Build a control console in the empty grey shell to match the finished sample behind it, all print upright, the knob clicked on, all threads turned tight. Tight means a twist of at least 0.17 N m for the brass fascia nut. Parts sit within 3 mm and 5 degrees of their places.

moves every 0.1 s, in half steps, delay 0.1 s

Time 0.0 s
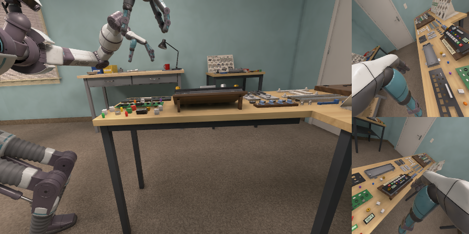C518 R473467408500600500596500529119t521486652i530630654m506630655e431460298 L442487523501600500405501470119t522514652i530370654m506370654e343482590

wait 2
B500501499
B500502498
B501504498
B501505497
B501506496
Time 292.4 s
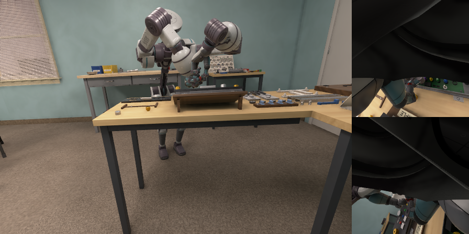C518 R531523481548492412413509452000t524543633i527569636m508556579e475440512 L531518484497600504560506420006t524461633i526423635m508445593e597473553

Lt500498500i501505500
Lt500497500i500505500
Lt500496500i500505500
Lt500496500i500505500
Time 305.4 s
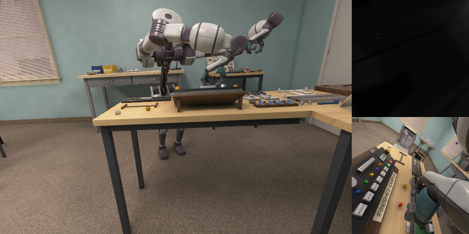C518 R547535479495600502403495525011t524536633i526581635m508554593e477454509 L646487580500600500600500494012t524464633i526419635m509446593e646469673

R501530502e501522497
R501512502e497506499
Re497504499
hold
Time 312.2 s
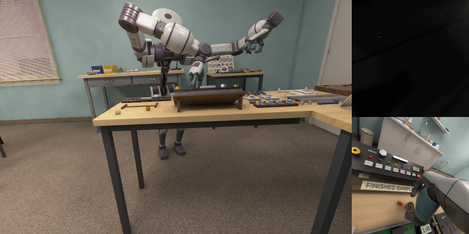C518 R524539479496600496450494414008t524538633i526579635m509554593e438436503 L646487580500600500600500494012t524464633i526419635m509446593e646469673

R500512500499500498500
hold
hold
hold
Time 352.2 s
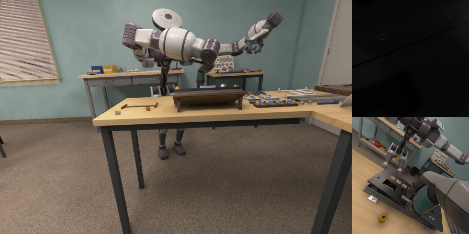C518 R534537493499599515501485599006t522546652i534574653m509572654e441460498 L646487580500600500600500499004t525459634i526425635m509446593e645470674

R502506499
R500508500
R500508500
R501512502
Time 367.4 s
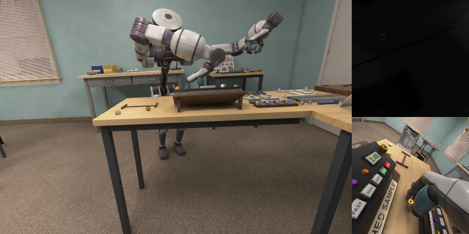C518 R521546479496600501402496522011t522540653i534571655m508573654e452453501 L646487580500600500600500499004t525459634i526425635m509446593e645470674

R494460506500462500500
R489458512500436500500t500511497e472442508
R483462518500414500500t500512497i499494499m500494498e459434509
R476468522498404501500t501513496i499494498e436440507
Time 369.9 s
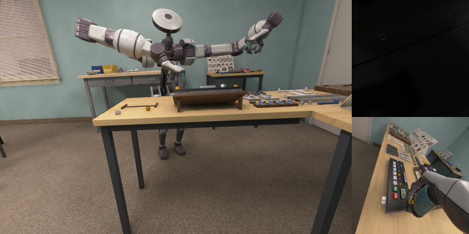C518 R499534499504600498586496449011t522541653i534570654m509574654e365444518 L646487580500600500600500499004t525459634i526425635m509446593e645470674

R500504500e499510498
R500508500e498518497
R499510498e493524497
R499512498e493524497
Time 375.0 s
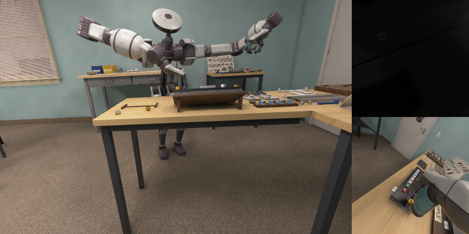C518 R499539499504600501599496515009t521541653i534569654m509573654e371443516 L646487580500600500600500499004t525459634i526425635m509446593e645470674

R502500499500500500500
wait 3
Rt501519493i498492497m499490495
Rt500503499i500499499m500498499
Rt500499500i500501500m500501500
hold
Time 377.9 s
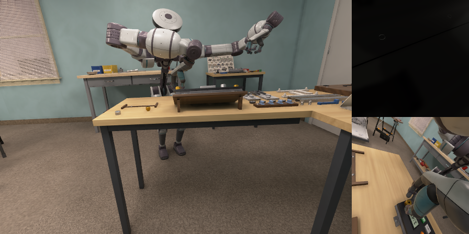C518 R499537499499600504425497567022t522537653i534579654m509579655e419457498 L646487580500600500600500499004t525459634i526425635m509446593e645470674

R501500502497384502500
R501498502497382502500e504464507
R499498503497384502500
R499498503496384500500e461460510
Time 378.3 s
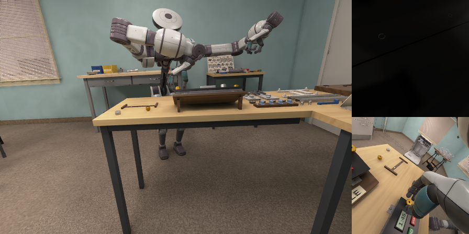C518 R499537499496600501401497485022t522537653i534579654m509579655e424451499 L647487580500600500600500499004t525459634i526425635m509446593e645469674

R497500502497384499500
R497498502497384499500
R498496501499386498500
R497498502499388498500
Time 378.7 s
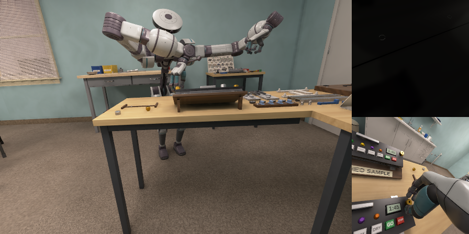C518 R499537499497600497447496415022t522537653i534579654m509579655e412444501 L647487580500600500600500499004t525459634i526425635m509446593e645470674

R497500499498388497500
R497506499500388496500e356516546
R496506500500394496500
R496506500500404496500
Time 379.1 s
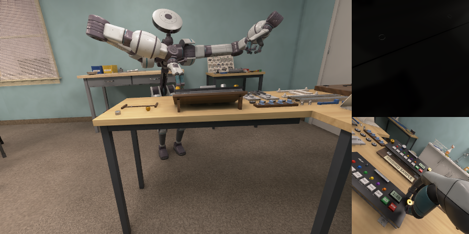C518 R499538499499600496528497404022t522537653i534579654m509579655e385445508 L646487580500600500600500499004t525459634i526425635m509446593e645470674

R497508499502416496500
R500508500502428496500e440520528
R501504497502448496500e457528518
R499502498502474496500
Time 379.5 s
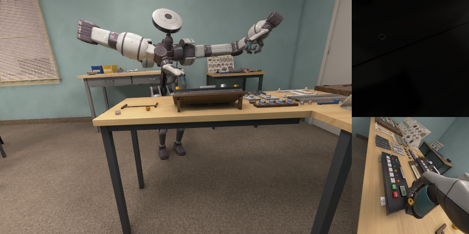C518 R499539499501600497580497440022t522537653i534579654m509579655e368448516 L646487580500600500600500499004t525459634i526425635m509446593e645470674

hold
hold
R500500500m500499500
Rt500504500i500497500m500495500
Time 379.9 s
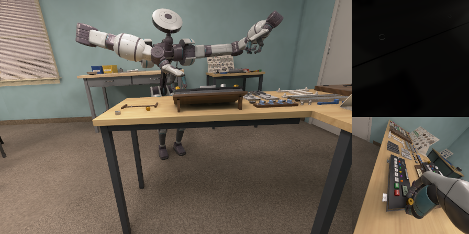C518 R499540499503600498586496450022t522537653i534579654m509579655e365450517 L646487580500600500600500499004t525459634i526425635m509446593e645470674

Ri500496500
Rt500504500i500496500m500495500
Rt500499500i500496500m500495500
Ri500496500m500500499
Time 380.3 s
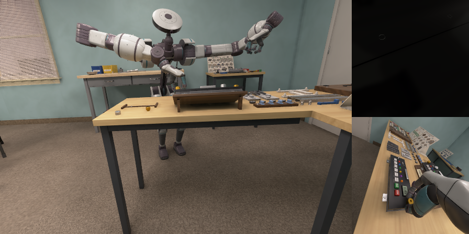C518 R499540499503600498586496449016t522539653i534576654m509575655e365450517 L646487580500600500600500499004t525459634i526425635m509446593e645470674

Ri500496500m500500499
Rt500504499i500499499m499496498
Rt501515496i499495498m499491497
Rt502521494i498492497m499489496
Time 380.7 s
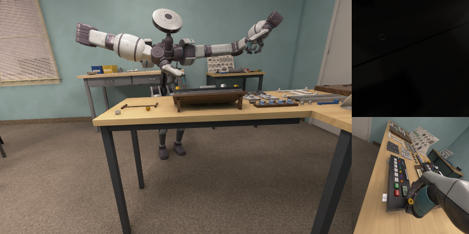C518 R499540499503600498586496449014t522539653i534573654m509574654e365450517 L646487580500600500600500499004t525459634i526425635m509446593e645470674

R500500500500502500500t502522493i498490497m499488496
R501500502500518500500
R501500502500542500500i498490496
R501500502500562500500t502522492i498489496m500490495
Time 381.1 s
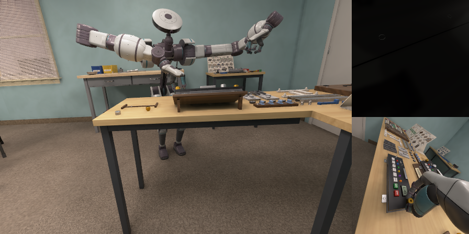C518 R498540499503600498581496441010t522542653i534573654m508571654e365451517 L646487580500600500600500499004t525459634i526425635m509446593e645470674

R503500501500578500500t503525491i497488495m500488494e559512466
R504500502498588501500t503528489i497486494m500487493
R504500502498598501500t503529488i497485494m499487493e613494450
R506500501498606501500
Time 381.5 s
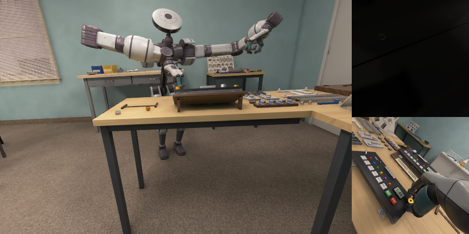C518 R498540499502600497533497406010t522542652i534573654m509571654e376454510 L646487580500600500600500499004t525459634i526425635m509446593e645470674

R504500500499612503500t503529489e643502453
R504500500499614503500
R504500500500614504500e632496474
R504500500500612504500e632436492 Le500504500
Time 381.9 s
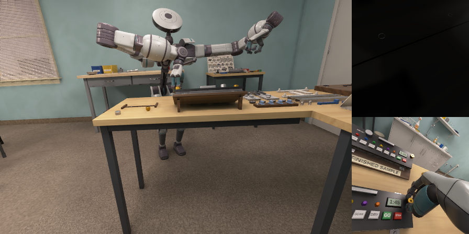C518 R499540499500600497452497412009t522542652i534573654m508570653e402456501 L646487580500600500600500499004t525459634i526425635m509446593e645469674

R503500498500612504500e617414507
R501498497500616504500e583458504
R501498497502618503500
R500498496502616503500e515530490
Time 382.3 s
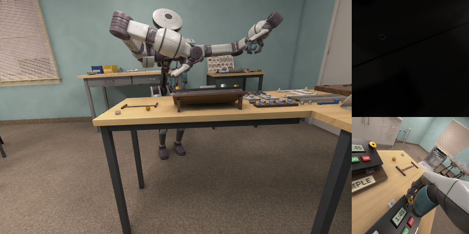C518 R499540499497600499402497479009t522542652i534573654m508570653e425445500 L647487581500600500600500499004t525459634i526425635m509446593e645470674

R498498497501614502500
R497498499503616501500e473526495
R497498499502616499500
R496498500502616499500e436520500
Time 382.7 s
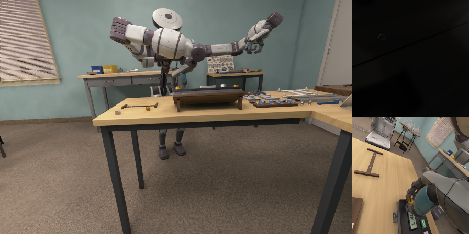C518 R499540499497600502415496552009t522542653i534573654m508569653e424452499 L647487580500600500600500499004t525459634i526425635m509446593e645470674

R496498500502616499500
R494498501503616498500m500489495e399510512
R494498501502616496500
R495498503501616497500
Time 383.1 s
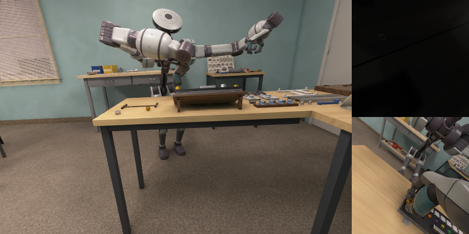C518 R499540498498600503485497599009t521542653i534573654m508569653e408455500 L647487580500600500600500499004t525459634i526425635m509446593e645470674

R493498504501616497500e374490537
R494498506501614494500e378480546
R494498506501608494500e392470549
R494498506500600496500
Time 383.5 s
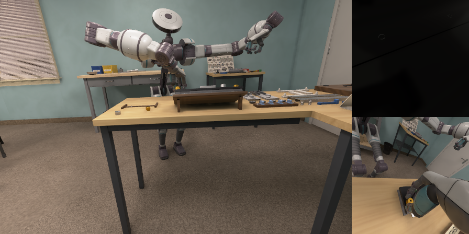C518 R499540498502600502573497568009t521542653i534573654m509570654e384452507 L646487580500600500600500499004t525459634i526425635m509446593e645470674

R497498507500584496500e436464540
R497498507500564496500e457478529
R497498507501538497500e476486518
R499498506499514498500
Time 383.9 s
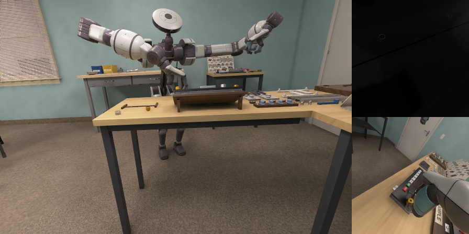C518 R499540498504600501598496518009t521542653i534573654m509570654e371444515 L646487580500600500600500499004t525459634i526425635m509446593e645470674

hold
hold
R500500500500500500500
hold
hold
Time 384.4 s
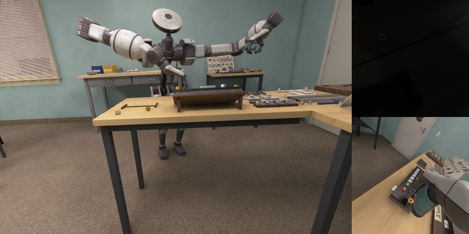C518 R499540498504600501599496515009t521542653i534573654m509570654e371443515 L646487580500600500600500499004t525459634i526425635m509446593e645470674

hold
Rt503521493i498489496m499491496
Rt501506498i499497499m500497499
Rt500499500i500501500m500501500
hold
Ri500501500m500501500
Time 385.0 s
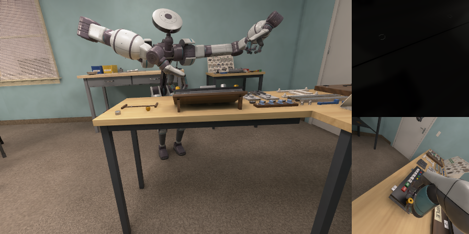C518 R499540498504600500599496515012t521540653i535574654m509571654e371443515 L646487580500600500600500499004t525459634i526425635m509446593e645470674

Rt500500499m500501500
Rt500497500i500503500m500503500
Rt500496500i500504500m500504500
Rm500504500
Rt500499500i500501500
R500498500500494500500m500503500
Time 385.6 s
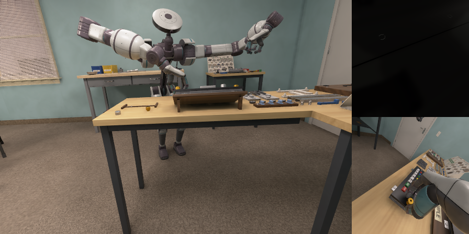C518 R499540498504600500599496515020t521536653i535579654m509576654e371443515 L646487580500600500600500499004t525459634i526425635m509446593e645470674

R501496502500474500500i499500500
R501494502500452500500
R501492497500430500500
R501492494500414500500
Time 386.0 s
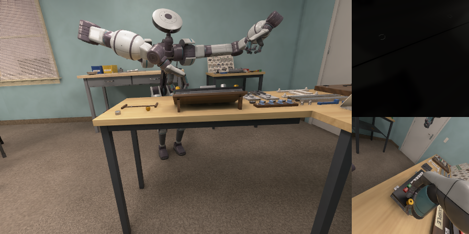C518 R499539499504600501594496533022t521536653i534579654m509579654e371449514 L646487580500600500600500499004t525459634i526425635m509446593e645470674

R502492496501402502500e586532456
R503492498502390503500e608518454
R506494499502384503500e623510456
R507500500501384502500
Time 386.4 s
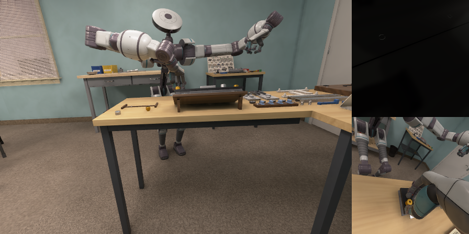C518 R498537498503600503549496587022t521536653i534579654m509579654e386457505 L646487580500600500600500499004t525459634i526425635m509446593e645470674

R506500501499384503500e624496472
R503498501499384506500
R503498501497384507500e601484488
R504502502496384505500
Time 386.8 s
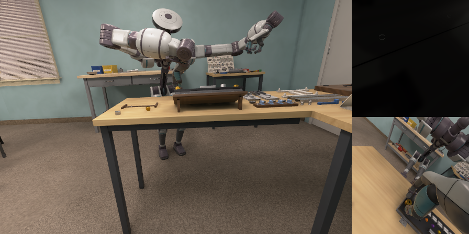C518 R499537498501600505464496593022t521536653i534579654m509579654e410458499 L646487580500600500600500499004t525459634i526425635m509446593e645470674

R504500502498384504500e566478499
R501500502498384504500
R499498503497384502500e527468505
R499500503497384502500
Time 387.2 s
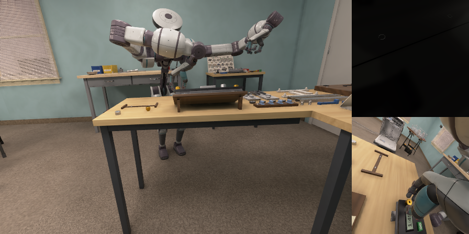C518 R499537498497600503406496533022t521536653i534579654m509579654e424454498 L647487580500600500600500499004t525459634i526425635m509446593e645469674

R499498503496384500500e486460509
R499498503496384500500
R498498501497384499500
R498498501497384499500e422468516
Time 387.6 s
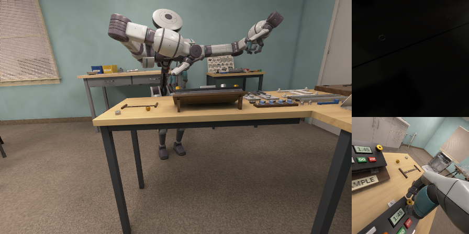C518 R499537499496600499414496449022t521536653i534579654m509579654e421447500 L647487580500600500600500499004t525459634i526425635m509446593e646470674

R497498502497384499500
R497498502499384498500e379482529
R497502502501384497500
R497504502500386496500e356508546
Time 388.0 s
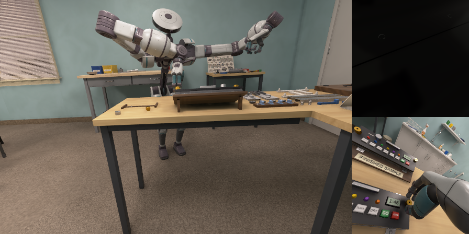C518 R499537499497600497483496401022t521536653i534579654m509579654e401442504 L646487580500600500600500499004t525459634i526425635m509446593e645470674

R496506500500392496500
R497506499500400496500e386510548
R497506499502410496500e412510541
R500506500502426496500e437524528
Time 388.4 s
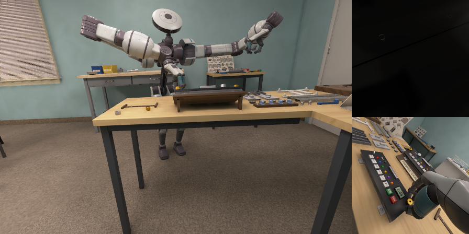C518 R499539499500600496560497420022t521536653i534579654m509579654e375443513 L646487580500600500600500499004t525459634i526425635m509446593e645470674

R501504497501448494500e454532517
R499502498502474496500
R499500498
hold
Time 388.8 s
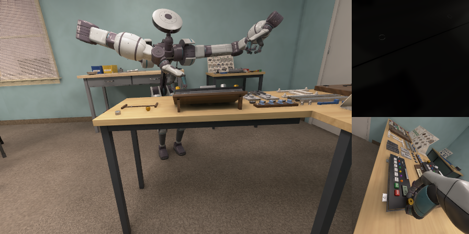C518 R499540499503600497586496449022t521536653i534579654m509579654e367446517 L646487580500600500600500499004t525459634i526425635m509446593e645470674

hold
Rt501501500i500498500m500498500
Rt501504500i500496500m500496500
hold
